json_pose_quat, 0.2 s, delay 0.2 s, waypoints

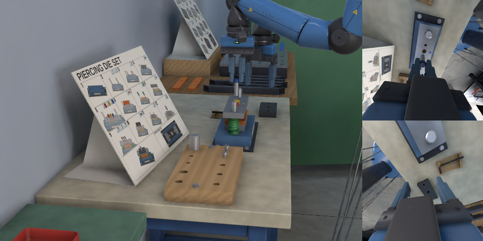R 400 -161 131, 0 0 -100, 90 -43 0, 70. L 482 -24 175, 1 1 -100, -99 13 -1, 17. Base. Camera 579 1573 513, 4 -96 -28, -100 -4 -1
{"right": {"position": [0.400, -0.161, 0.131], "rotation": [0.000, -0.846, -0.534, -0.001], "gripper": 0.070}, "left": {"position": [0.482, -0.024, 0.175], "rotation": [0.005, -0.661, 0.751, 0.001], "gripper": 0.017}, "base": [0.000, 0.000, 0.000]}

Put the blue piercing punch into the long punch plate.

{"right": {"position": [0.400, -0.160, 0.132]}, "left": {"position": [0.479, -0.031, 0.163], "rotation": [0.005, -0.661, 0.751, 0.000], "gripper": 0.000}}
